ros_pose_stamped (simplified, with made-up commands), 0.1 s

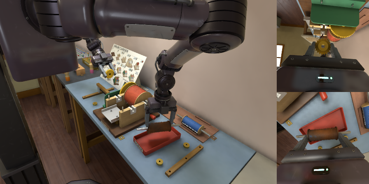R 402 -229 967, 0 0 -100, 89 -45 0, 101. L 371 137 1074, 0 -82 -57, 100 0 0, 47. Base. Camera -41 -611 1444, 55 67 -49, 78 -62 4
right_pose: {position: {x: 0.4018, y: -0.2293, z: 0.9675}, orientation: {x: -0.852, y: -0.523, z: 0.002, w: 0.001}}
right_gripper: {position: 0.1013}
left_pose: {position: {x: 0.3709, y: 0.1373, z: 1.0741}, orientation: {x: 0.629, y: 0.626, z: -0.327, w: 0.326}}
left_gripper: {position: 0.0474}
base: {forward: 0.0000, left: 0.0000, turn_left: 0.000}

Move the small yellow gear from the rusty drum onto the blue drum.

right_pose: {position: {x: 0.4024, y: -0.2280, z: 0.9569}, orientation: {x: -0.852, y: -0.523, z: 0.002, w: 0.001}}
right_gripper: {position: 0.0847}
left_pose: {position: {x: 0.3706, y: 0.1372, z: 1.0744}, orientation: {x: 0.629, y: 0.626, z: -0.327, w: 0.326}}
left_gripper: {position: 0.0303}
